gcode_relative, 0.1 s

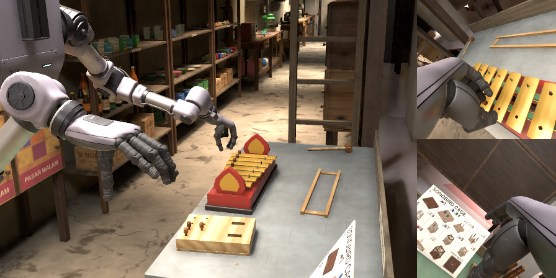R 521 -326 439, 36 1 -93, 92 14 35, 96, tips 15 -12 123, 26 105 124, 5 106 125, -16 106 122, -40 102 103. L 384 637 195, 0 3 -100, -59 -81 -3, 24, tips 14 -27 124, 22 -66 125, 5 -66 126, -11 -40 66, -27 -38 59. Base. Camera 866 -980 728, -31 91 -29, 95 31 -3

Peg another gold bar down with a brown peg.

T2 G91 G1 X0.5 Y-20.9 Z3.4 A0.2 B0.1 C-1.7 S24.4
